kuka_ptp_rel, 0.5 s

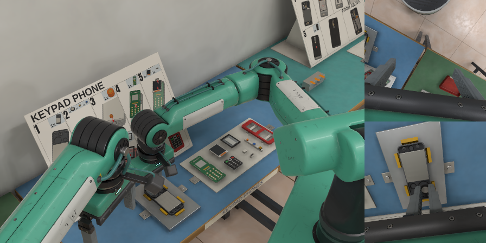R joints 82 49 -85 115 85 -92 84, 521 -214 46, 0 -1 -100, 32 95 -1, 13. L joints 110 30 -81 115 -66 99 -91, 434 71 267, 0 0 -100, 0 100 0, 110. Torso joints 525. Camera 61 505 987, 35 -68 -64, -89 -46 0

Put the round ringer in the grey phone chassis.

R: PTP_REL {A1 -1.20, A2 0.35, A3 -0.47, A4 -0.36, A5 -1.20, A6 1.02, A7 -0.20}
R: GRIP(11.9)
